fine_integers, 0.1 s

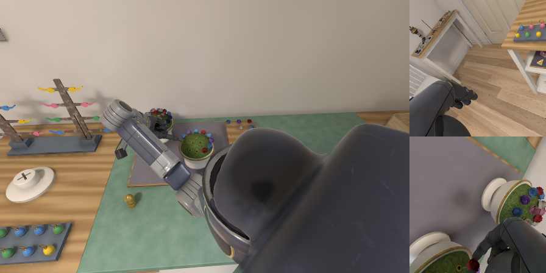R 437 -472 137, -65 -57 -51, 75 -36 -55, 6, tips 15 32 124, 15 62 125, 7 44 71, -10 41 62, -22 40 57. L 422 443 294, 0 0 -100, -100 0 0, 96, tips 15 12 123, 21 -106 124, 4 -106 125, -13 -107 122, -28 -104 102. Base. Head -60 43. Camera 75 -71 638, 36 -63 -68, -87 -50 0
43655,-47246,13662,20648,17707,-15486,607,1507,3190,12439,1528,6234,12524,667,4361,7058,-991,4095,6247,-2164,3954,5658,42244,44326,29374,22183,-22197,-7,9600,1506,1203,12307,2108,-10568,12423,399,-10621,12530,-1252,-10689,12155,-2812,-10437,10222,0,0,0,-10505,7513

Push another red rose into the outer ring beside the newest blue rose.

43192,-47633,13232,20657,17712,-15476,245,1525,3443,12383,1530,6074,12470,654,4340,7086,-998,4115,6242,-2141,3951,5649,42199,44310,29403,22181,-22194,0,9600,1506,1203,12307,2108,-10568,12423,399,-10621,12530,-1252,-10689,12155,-2812,-10437,10222,-15,-10,-2,-10477,7514
